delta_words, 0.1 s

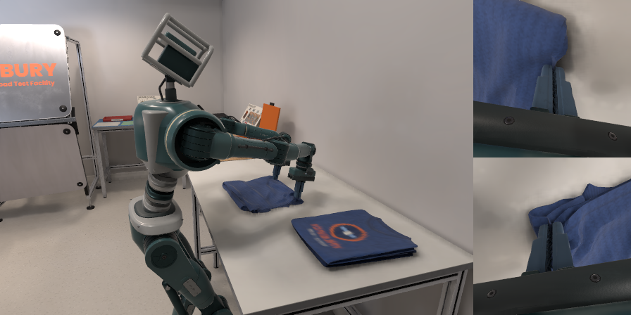R 269 544 1250, -16 98 -8, -93 -18 -32, 4. L 197 542 1478, -19 98 0, 93 18 33, 2. Base. Camera 581, 0 28 96, 100 1 0

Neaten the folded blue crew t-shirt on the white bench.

R down 4 open 2 L down 4 open 1 B500500500
